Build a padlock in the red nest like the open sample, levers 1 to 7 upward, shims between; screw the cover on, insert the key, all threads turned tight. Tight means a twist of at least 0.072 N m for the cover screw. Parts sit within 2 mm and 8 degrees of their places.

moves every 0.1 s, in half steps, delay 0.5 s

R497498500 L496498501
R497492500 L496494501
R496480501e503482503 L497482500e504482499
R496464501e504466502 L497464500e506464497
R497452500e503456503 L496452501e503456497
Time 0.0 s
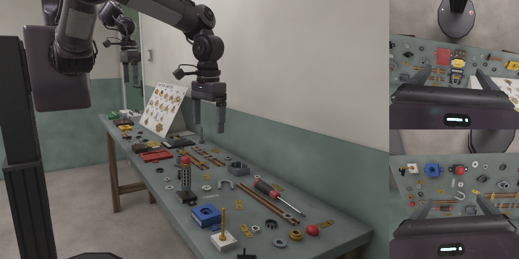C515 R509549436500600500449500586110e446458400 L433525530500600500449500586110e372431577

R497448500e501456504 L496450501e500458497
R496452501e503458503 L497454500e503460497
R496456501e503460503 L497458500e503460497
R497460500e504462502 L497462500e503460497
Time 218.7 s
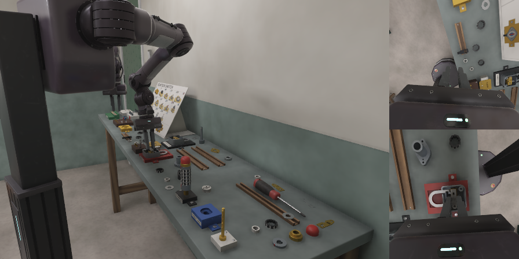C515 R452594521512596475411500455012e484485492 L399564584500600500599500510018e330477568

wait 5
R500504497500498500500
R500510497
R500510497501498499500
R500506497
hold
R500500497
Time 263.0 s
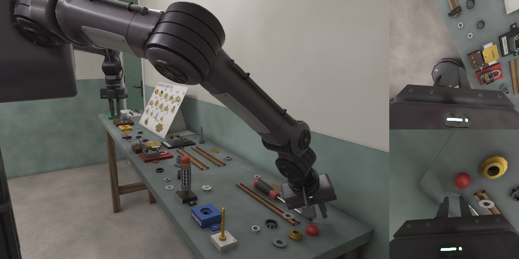C515 R578601404544584532411539523024e496496349 L409564549500600500600500493018e337478545

R476474498507528521500e503484500
R472482499509542530500
R466486496508552534500
R462490495506558536500
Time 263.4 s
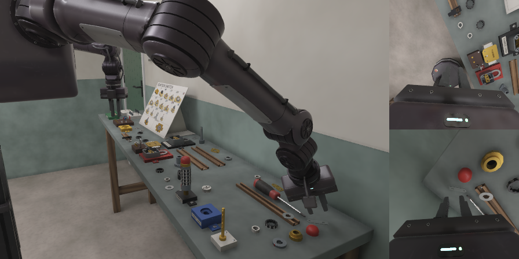C515 R577594403544584532410538523025e495493347 L409564549500600500600500493018e337478545

R462490495506560536500
R462494495503562533500
R463496496501564533500
R462496498496564531500
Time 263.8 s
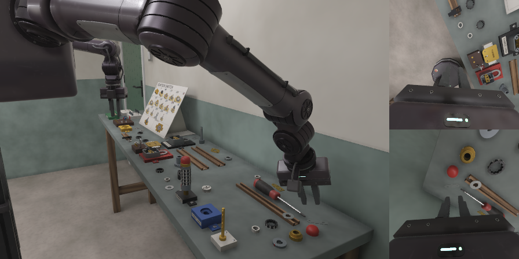C515 R571589403534591525416517552019e495489345 L409564549500600500600500493018e337478545

R462494495494562528500e516500532
R463494496494558522500
R465492495492552518500
R468494495493540515500
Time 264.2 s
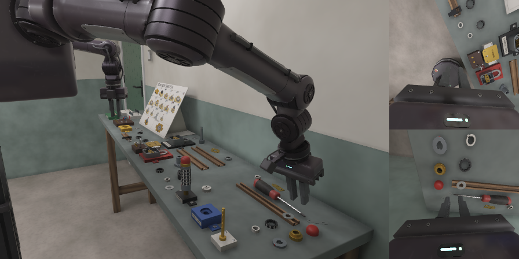C515 R563588402519597515448497585019e497490348 L409564549500600500600500493018e337478545

R472496496494530511500
R480496497496520507500
R487496498497512503500
hold
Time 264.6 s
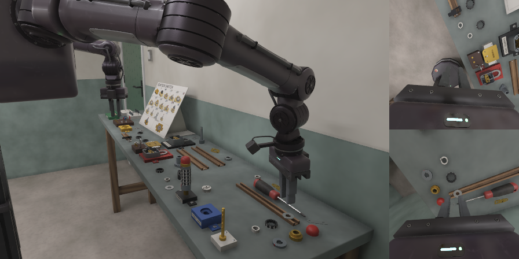C515 R555587401506600504491496599019e499491353 L409564549500600500600500493018e337478545

R496500498
hold
hold
hold
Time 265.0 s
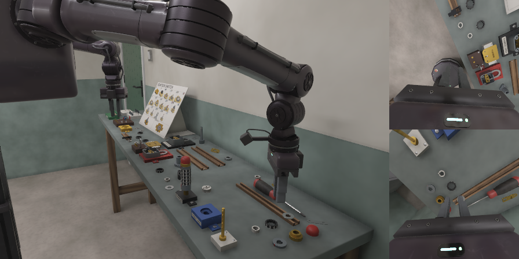C515 R551586401500600500508500600019e500491354 L409564549500600500600500493018e337478545

B507499501
B518496502
B527494504
B530494504
B526496503
B515498501
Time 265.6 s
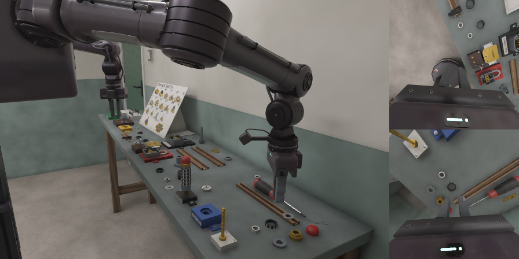C515 R551586401500600500508500600019e499491354 L409564549500600500600500493018e337478545

hold
hold
hold
hold
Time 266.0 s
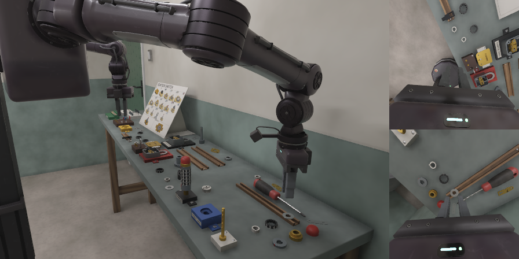C515 R563587408500600500507500600019e512491361 L419564555500600500600500494018e348478551

hold
hold
hold
hold
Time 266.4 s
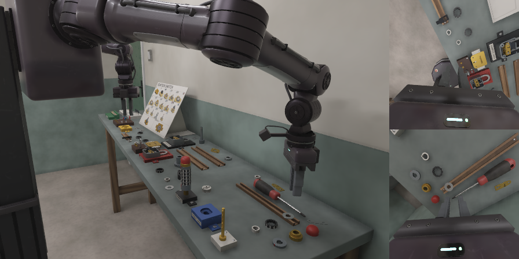C515 R564586409500600500507500600019e513491360 L420564555500600500600500495018e348478551

hold
R497498497
R511508495
R524520491
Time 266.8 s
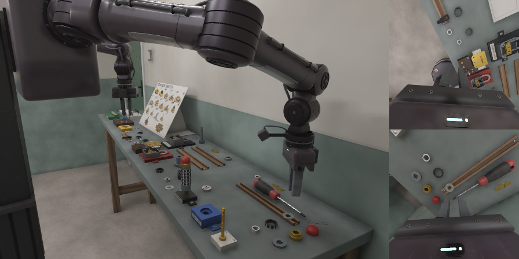C515 R564587409500600500507500600019e513491362 L421564556500600500600500494018e349478551

R539530485
R549534479
R543532478
R534526481
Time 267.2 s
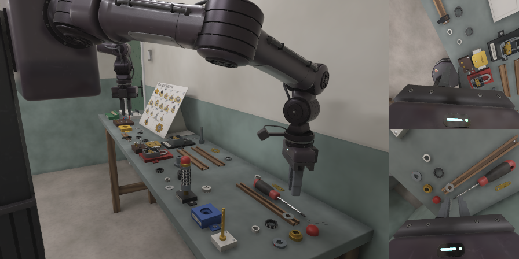C515 R564586409500600500507500600019e513491361 L419564555500600500600500495018e348478551

R523516486
R513508493
R504504496
hold
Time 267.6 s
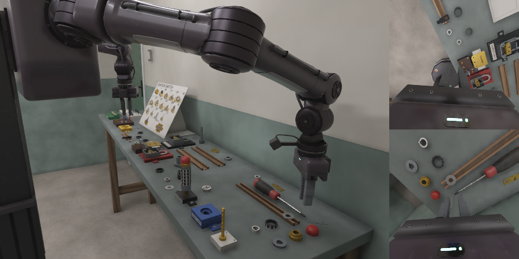C515 R574593405500600500507500600019e515495370 L420564556500600500600500495018e348478551

hold
hold
R496508498500514500500
R494518497500526500500
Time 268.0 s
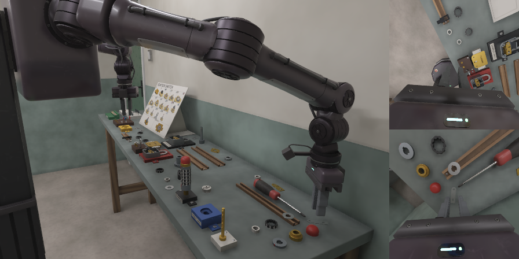C515 R579597403500600500507500600019e516497375 L420564556500600500600500495018e348478551

R494522497500522500500
R494520497500516500500
R496518498
R499512499
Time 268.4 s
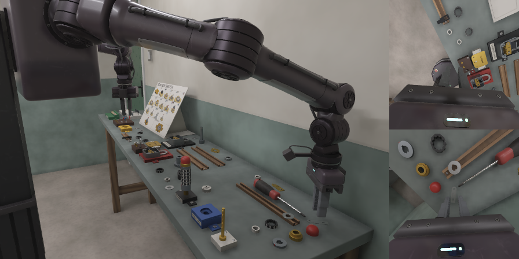C515 R578598402500600500511500599019e516498376 L420564555500600500600500495018e348478551

hold
R494500500
hold
hold
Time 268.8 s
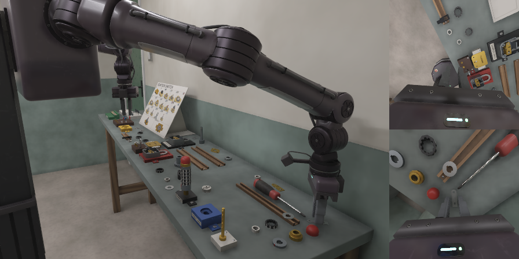C515 R578603402500600500523500597019e516500377 L420564556500600500600500495018e348478551

R496500498500500500495
hold
hold
hold
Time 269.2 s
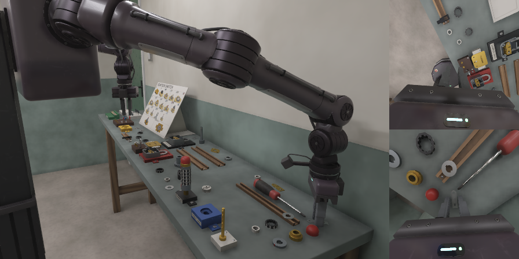C515 R578604402500600500523500597019e516501378 L420564556500600500600500495018e348478551

hold
R497500500
R497500500500498500500
R497500500500488500500
R497500500500474500500
R496500498500458500500
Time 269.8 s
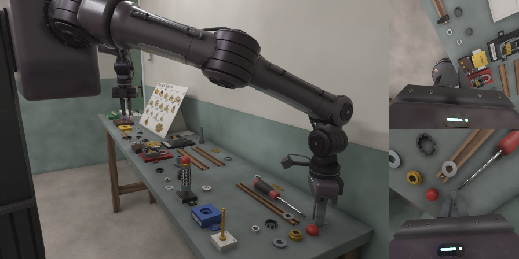C515 R578604402500600500523500597014e516501378 L420564556500600500600500495018e348478551

R496500498500446500500
R497500497500442500500
R499500499500442500500
R499500499500440500500
R496500498500440500500e505488509
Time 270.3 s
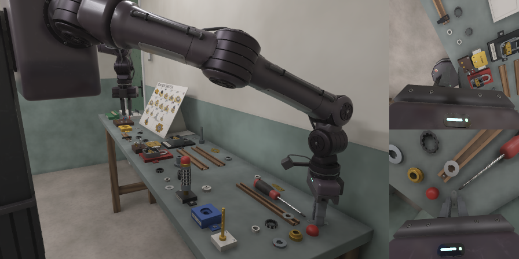C515 R578604402500600500514500599014e516501379 L420564556500600500600500495018e348478551

R496500498500440500500
R499500499500440500500
R499500499500442500500
R497500500500442500500
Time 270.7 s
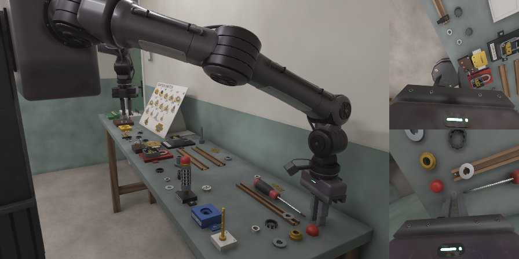C515 R578604402500600500472500596014e516500379 L420564556500600500600500495018e348478551

R496500498500440500500
R497500497500440500500
R499500499500442500500
R499500499500442500500
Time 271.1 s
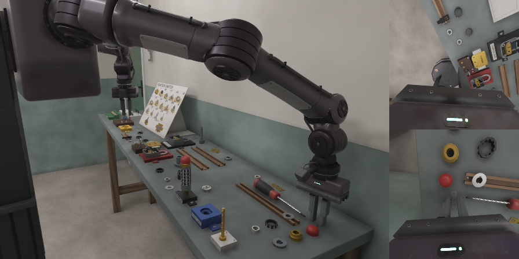C515 R578604402500600500429500570014e517497379 L420564556500600500600500495018e348478551

R497500500500442500500
R497500500500442500500
R497500500500442500500
R499500499500444500500e502490514
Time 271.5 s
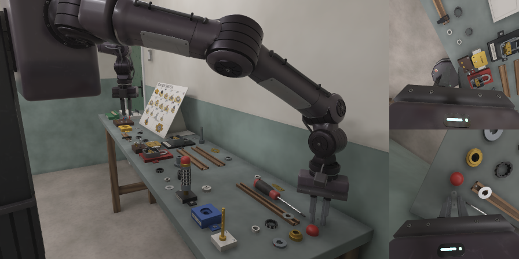C515 R578604402500600500407500537014e518495379 L420564556500600500600500495018e348478551

R497500497500454500500
R499500499500466500500
R504500502500482500500
R510500504
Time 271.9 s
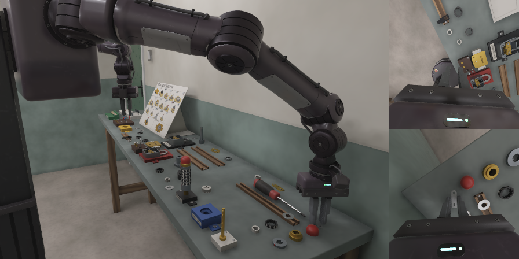C515 R578604402500600500400500493014e518494380 L420564556500600500600500495018e348478551

R510500504
hold
hold
hold
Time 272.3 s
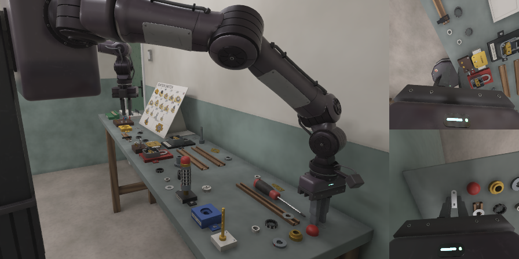C515 R578604402500600500409500458014e519492381 L420564556500600500600500495018e348478551

R499482499
R496462498501502499486
R483448494
R465442489500504500500
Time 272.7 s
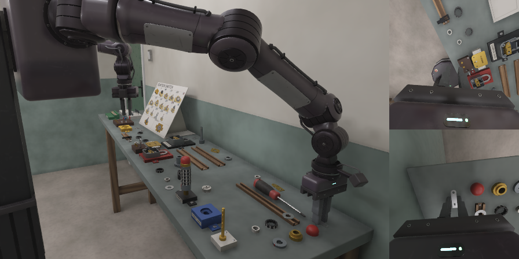C515 R580604403499600500410499456014e519493384 L420564556500600500600500495018e349478551

R434452483500510500500
R409466479500514500500
R403474476500514500500
R409480479500514500500
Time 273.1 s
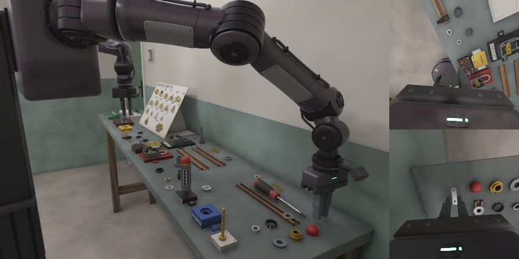C515 R579599403500600500410500456014e519490381 L420564556500600500600500495018e348478551

R421486484500512503500
R439488489500508503500
R459494492
R475496494500502500500
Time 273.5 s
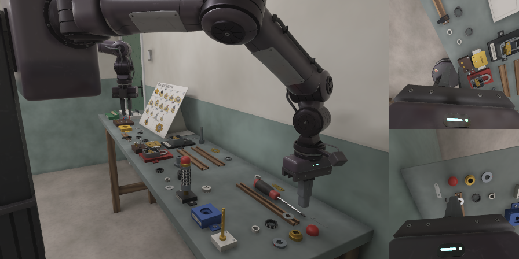C515 R564589399501600500407501464000e514481362 L420564555500600500600500495018e348478551

R487498495
hold
hold
hold
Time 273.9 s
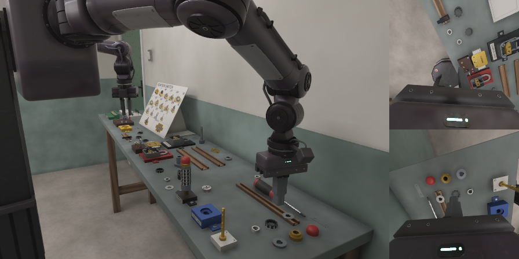C515 R548586396500600500404500471000e506480347 L420564556500600500600500495018e349478551

R497498500 B501499501
B505495511
B511488528
B517481544
B519478549
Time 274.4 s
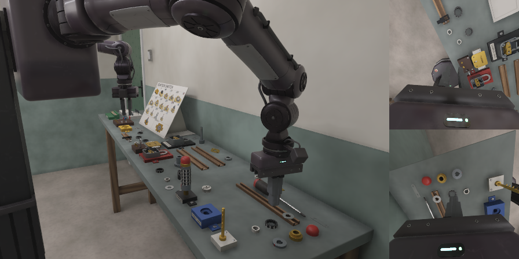C515 R547586395500600500404500471000e505480346 L420564556500600500600500495018e349478551

B517480544
B512487529
hold
hold
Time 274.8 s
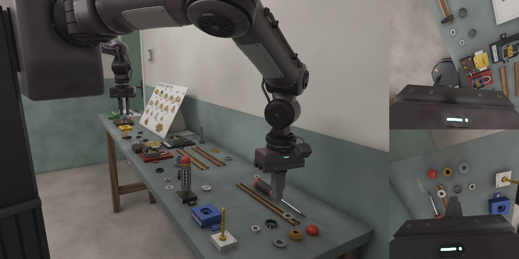C515 R552586403501600500406501466000e511480349 L416564556501600500600499500018e347478549

hold
hold
hold
hold
